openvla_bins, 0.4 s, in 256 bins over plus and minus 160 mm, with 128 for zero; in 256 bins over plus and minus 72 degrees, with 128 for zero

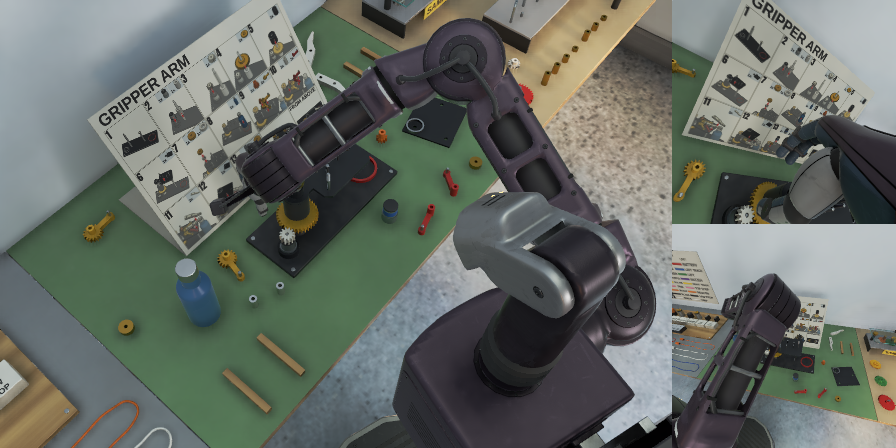R -124 -44 992, 1 53 85, -37 -79 50, 44, tips 12 11 104, 20 67 106, 5 68 105, -8 34 56, -18 32 50. Base. Camera 1022, 0 -53 -85

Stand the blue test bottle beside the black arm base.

97 156 111 128 103 90 141 128 128 128 128 128 128 128 128 128 128 128 128 128 128 128 128 128 128
